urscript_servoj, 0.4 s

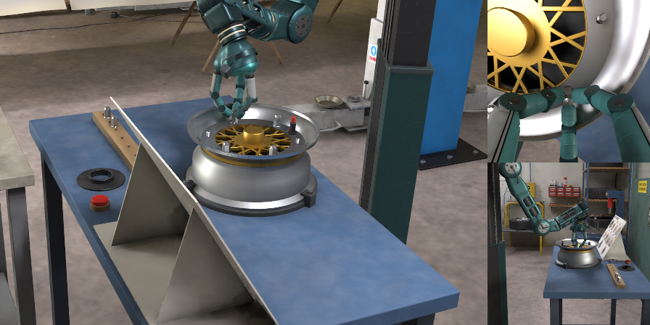R joints -48 21 96 44 -111 108, 301 348 134, 0 1 -100, 74 -67 0, 11, tips 0 -14 152, 11 6 151, -12 7 152. Torso joints 824. Base. Camera 264 2001 813, 1 -90 -44, -100 -3 4
servoj([-0.8308, 0.3720, 1.6832, 0.7618, -1.9305, 1.8872])
rq_move(236)
set_thumb([0.000, -0.014, 0.152])
set_index([0.011, 0.006, 0.151])
set_middle([-0.012, 0.007, 0.152])
set_torso([0.824])
set_base([0.000, 0.000, 0.0000])

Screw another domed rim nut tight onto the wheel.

servoj([-0.8753, 0.2515, 1.8570, 0.5016, -1.5960, 2.4409])
rq_move(255)
set_thumb([0.000, -0.008, 0.149])
set_index([0.003, 0.002, 0.147])
set_middle([-0.004, 0.002, 0.146])
set_base([0.000, 0.000, -0.0001])
